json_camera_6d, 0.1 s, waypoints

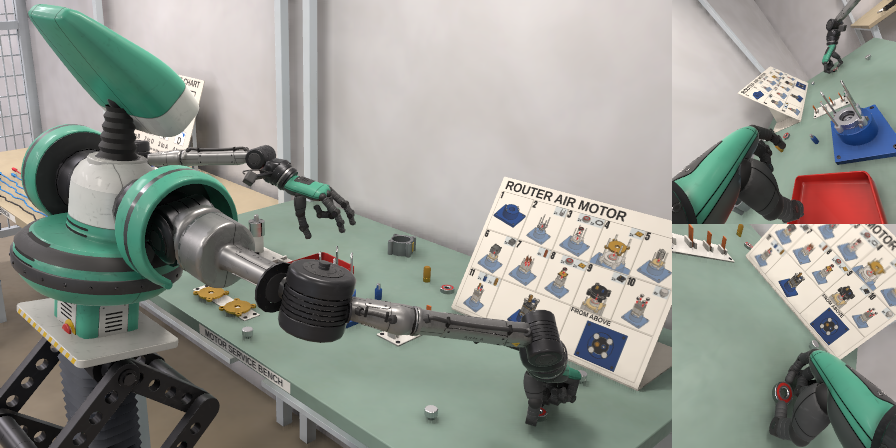R 331 315 1245, -1 94 33, 49 -28 82, 15, tips 17 26 106, 17 68 107, 7 44 69, -10 40 61, -21 39 55. L -26 14 1712, 31 93 21, -86 18 47, 52, tips 12 -1 124, 21 -93 125, 6 -44 66, -12 -107 121, -28 -104 102. Base. Camera 722, 1 -94 -34
{"right": {"position": [0.331, 0.315, 1.245], "rotation": [-0.869, -0.174, 0.463, 0.494, -0.284, 0.821], "gripper": 0.015, "thumb": [0.017, 0.026, 0.106], "index": [0.017, 0.068, 0.107], "middle": [0.007, 0.044, 0.069], "ring": [-0.010, 0.040, 0.061], "little": [-0.021, 0.039, 0.055]}, "left": {"position": [-0.026, 0.014, 1.712], "rotation": [-0.395, 0.325, -0.859, -0.865, 0.184, 0.467], "gripper": 0.052, "thumb": [0.012, -0.001, 0.124], "index": [0.021, -0.093, 0.125], "middle": [0.006, -0.044, 0.066], "ring": [-0.012, -0.107, 0.121], "little": [-0.028, -0.104, 0.102]}, "base": [0.000, 0.000, 0.000]}

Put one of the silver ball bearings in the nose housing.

{"right": {"position": [0.331, 0.316, 1.245], "rotation": [-0.875, -0.172, 0.453, 0.485, -0.291, 0.825], "gripper": 0.000, "thumb": [0.018, 0.030, 0.105], "index": [0.018, 0.064, 0.106], "middle": [0.007, 0.044, 0.066], "ring": [-0.010, 0.040, 0.060], "little": [-0.021, 0.040, 0.053]}, "left": {"position": [-0.026, 0.014, 1.711], "rotation": [-0.392, 0.325, -0.861, -0.866, 0.187, 0.465], "gripper": 0.052, "thumb": [0.012, -0.002, 0.123], "index": [0.021, -0.093, 0.125], "middle": [0.006, -0.044, 0.067], "ring": [-0.012, -0.107, 0.121], "little": [-0.028, -0.105, 0.103]}, "base": [-0.001, 0.000, 0.000]}
